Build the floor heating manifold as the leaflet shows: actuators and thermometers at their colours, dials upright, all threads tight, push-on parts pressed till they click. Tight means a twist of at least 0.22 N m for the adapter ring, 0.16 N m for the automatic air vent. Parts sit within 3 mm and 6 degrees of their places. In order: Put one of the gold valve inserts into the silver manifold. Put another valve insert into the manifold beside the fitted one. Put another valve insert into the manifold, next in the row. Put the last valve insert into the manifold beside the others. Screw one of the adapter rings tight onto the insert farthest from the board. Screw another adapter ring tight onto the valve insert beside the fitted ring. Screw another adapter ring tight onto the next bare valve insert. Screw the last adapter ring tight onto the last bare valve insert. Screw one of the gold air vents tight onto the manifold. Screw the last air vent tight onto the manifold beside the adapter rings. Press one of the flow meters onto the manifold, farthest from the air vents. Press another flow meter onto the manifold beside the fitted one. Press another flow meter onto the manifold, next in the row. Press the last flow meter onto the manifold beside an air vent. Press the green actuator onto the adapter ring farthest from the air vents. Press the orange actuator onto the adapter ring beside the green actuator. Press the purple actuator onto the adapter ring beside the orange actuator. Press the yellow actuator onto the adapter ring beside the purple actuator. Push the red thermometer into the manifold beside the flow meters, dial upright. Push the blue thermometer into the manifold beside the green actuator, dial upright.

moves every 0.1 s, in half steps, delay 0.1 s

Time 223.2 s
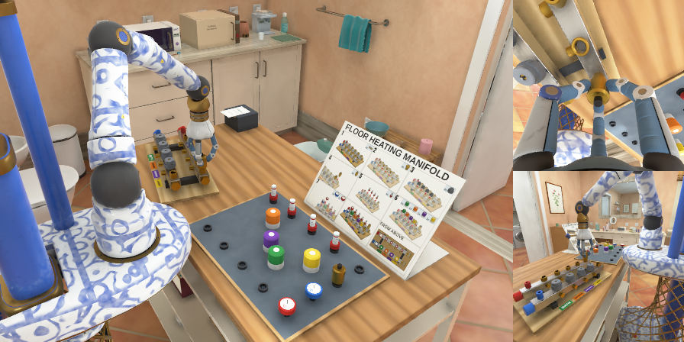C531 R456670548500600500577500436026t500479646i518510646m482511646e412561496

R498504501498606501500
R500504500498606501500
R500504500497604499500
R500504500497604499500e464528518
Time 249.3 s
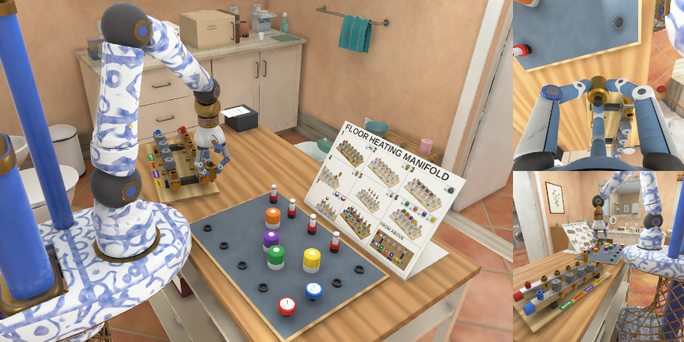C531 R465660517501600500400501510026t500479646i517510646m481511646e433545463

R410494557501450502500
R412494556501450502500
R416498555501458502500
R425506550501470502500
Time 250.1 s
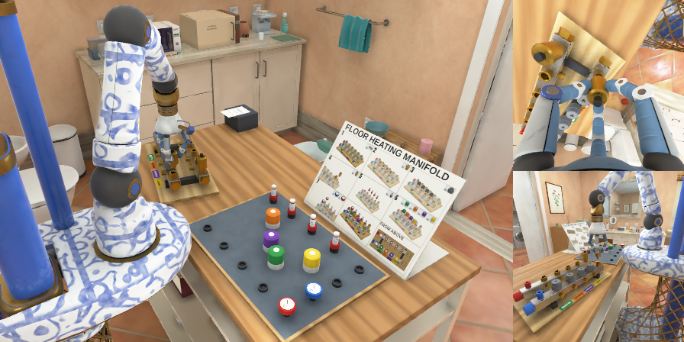C531 R434661538500600500409500459026t500479646i517510646m480511646e431549475

R500500500500500500500
hold
Ri486491493
hold
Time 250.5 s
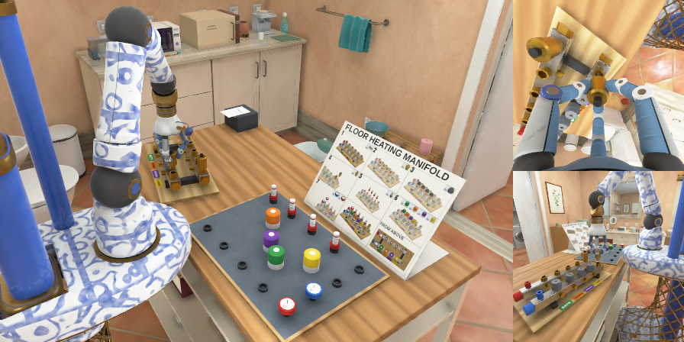C531 R432663539500600500409500458026t500479646i517510646m480511646e431549476

R501510497
R501520497503500501500
R499524498
R500524500
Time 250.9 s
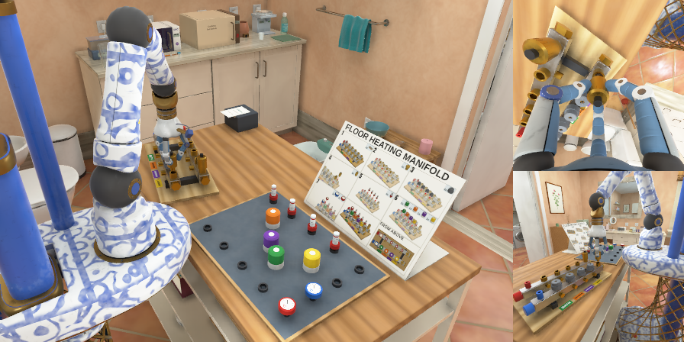C531 R432665539500600500409500459026t500479646i517510646m480511646e431550477

R500520500e497506514
R500514500
R500506500
hold
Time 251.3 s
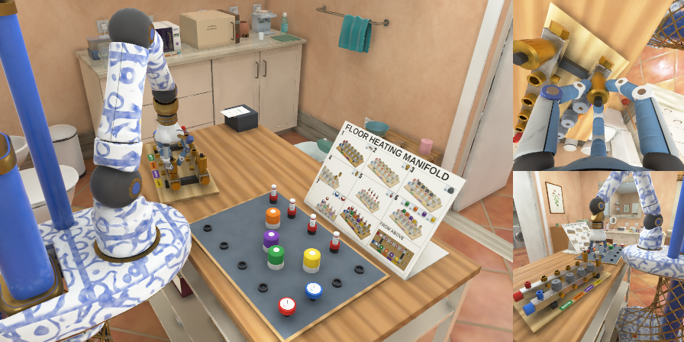C531 R432669539500600501409500458026t500480646i517510646m481511646e431551479

hold
R500504500500544500500
R500502500498588501500
R498502501498606501500
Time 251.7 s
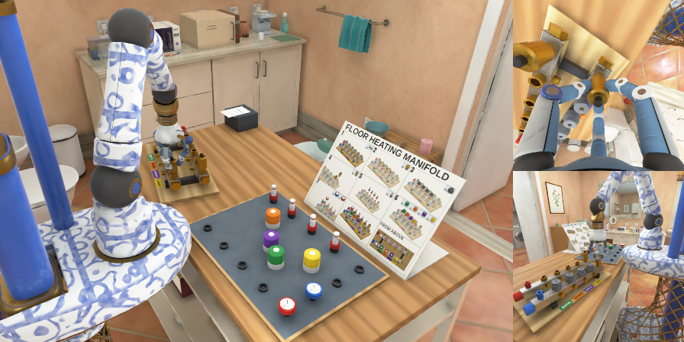C531 R432669539500600501405500469026t500480646i517510646m481512646e431551479

R498504501498608501500
R498504501501608502500
R498504501501608502500
R498502501498608501500
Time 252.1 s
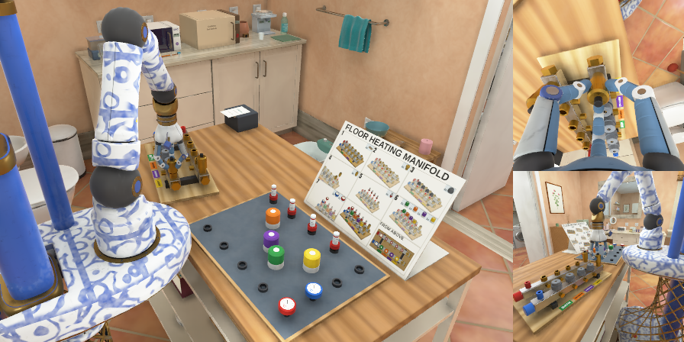C531 R432669539500600501411500545026t500479646i518509646m481511646e427550480

R498504501498608501500
R498504501499608503500e476502505
R498504501499610503500
R497504503498608501500
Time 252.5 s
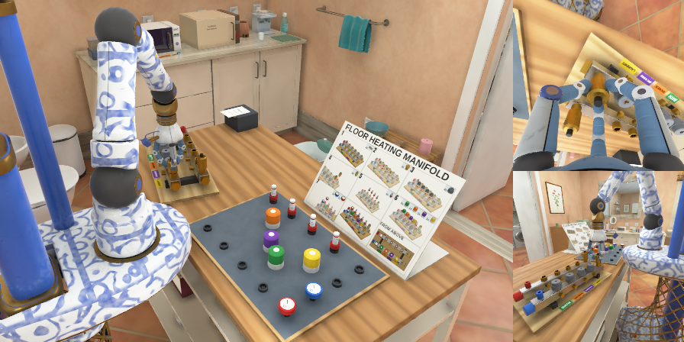C531 R432669539500600501469499595026t500479646i518509646m481511646e423550480

R499504503498608501500
R499504503500608500500
R499504503500608500500
R499504503501608502500
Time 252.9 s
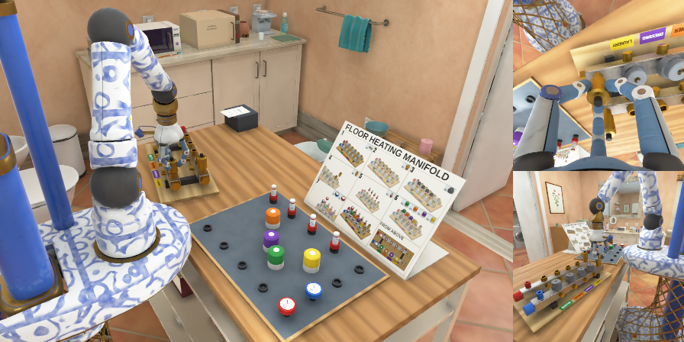C531 R432669539500600500546500589026t500479646i517509646m481511646e419551481

R499504503499608503500
R499504503498608501500
R499504503498608501500e471508509
R499504503500608500500
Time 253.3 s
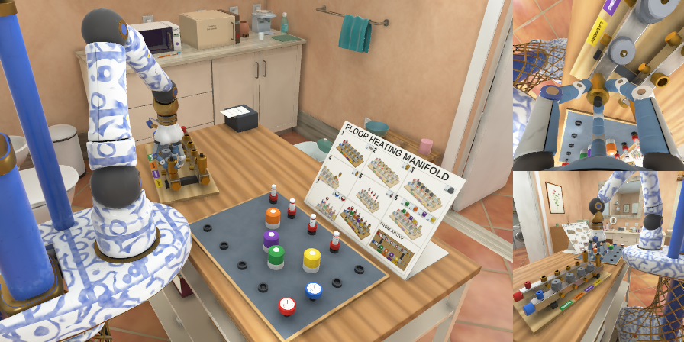C531 R432669539500600500595500530026t500479646i517510646m481511646e415552482

R501506502500608500500
R501506502500608500500
R501506502498608501500
R501506502499610503500
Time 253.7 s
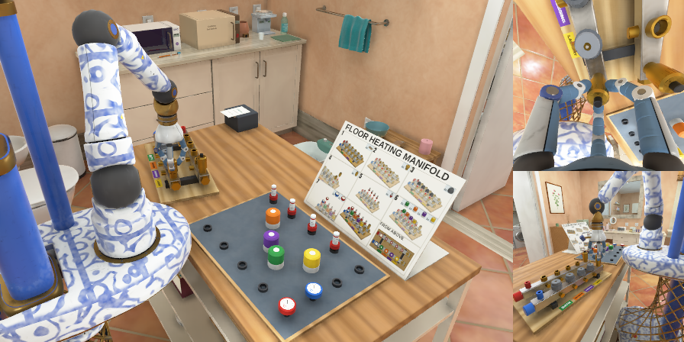C531 R432669540500600501589500454026t500480646i517510646m480511646e410553483

R500506500500610500500e467512508
R500506500500608500500
R500506500498600501500
R500506500498564501500
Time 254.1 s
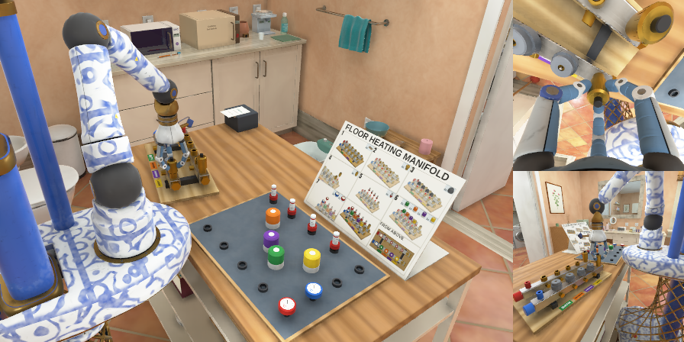C531 R433669539500600501529501404026t500480646i517510646m481512646e404554484

R501506502500526500500
hold
hold
Rt500507497i493496497m508494496
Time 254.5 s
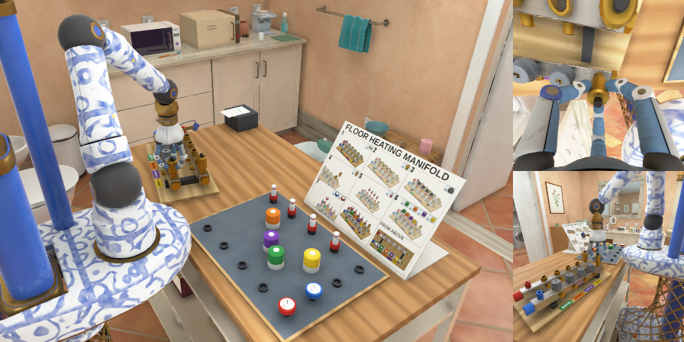C531 R433669539500600501501501400026t500480646i517510646m481512646e401555484

Rt500499500i499500500m501500500
Ri501500500m499500500
Rt500498500i501500500m499500500
Rt500498500i502500500m499500500
Rt500497500i502501500m498501500
Rt500494500i506503500m495502500
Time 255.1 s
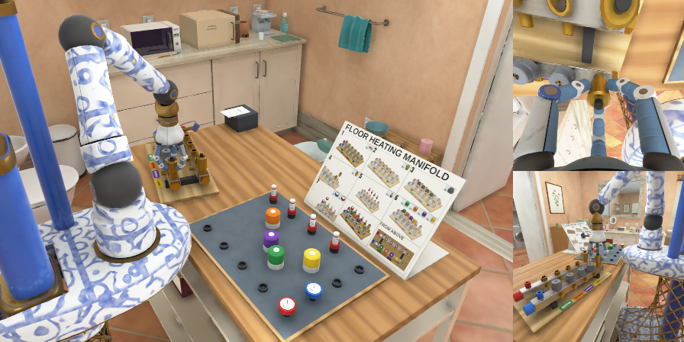C531 R433670539500600501501501400031t500478646i519511646m478513646e401556485

Rm495502500
Rm497501500
Rm500499500
Rm501499500
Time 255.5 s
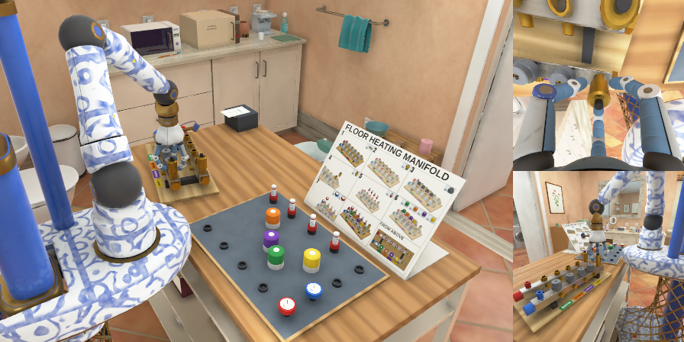C531 R433670540500600501501501400042t500472646i525514646m474515647e401556485

R500498500
R500498500500476500500
R498498501500434500500
R498498501500404500500
R498498501502394499500
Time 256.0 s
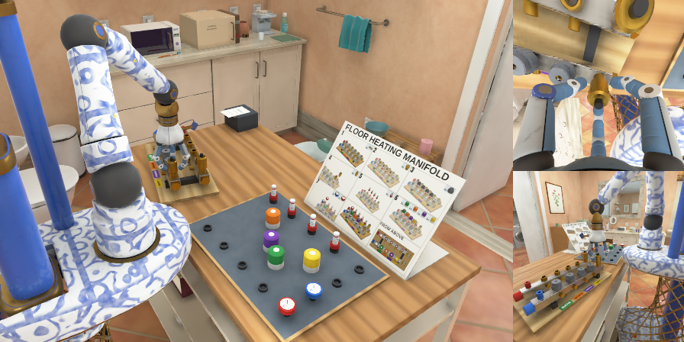C531 R433670540500600501514501401041t500472646i525514646m475514647e403555484

R498498501502392499500
R498498501502392499500
R500500500502394499500
R499500498500394500500
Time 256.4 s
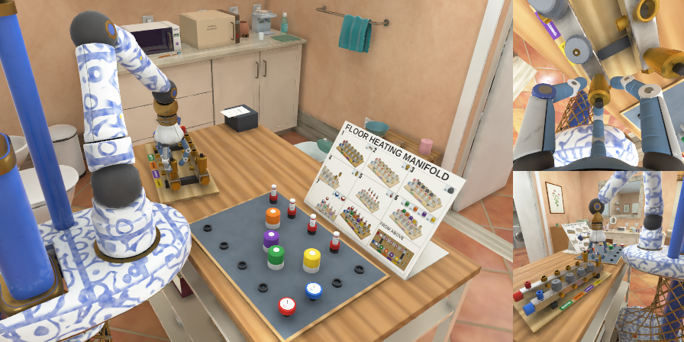C531 R432670540500600501585500448041t500472646i525514646m475514647e410553483

R499498498500392500500e518496497
R499498498500392500500
R499500498502394499500
R500498500502394499500
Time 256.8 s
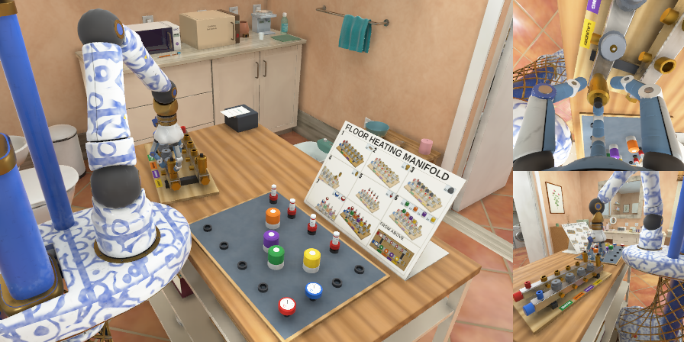C531 R432670539500600500597500524041t500472646i525514646m475514647e414552482

R500498500500392500500
R502500499500394500500
R502500499500394500500
R502498499500392500500
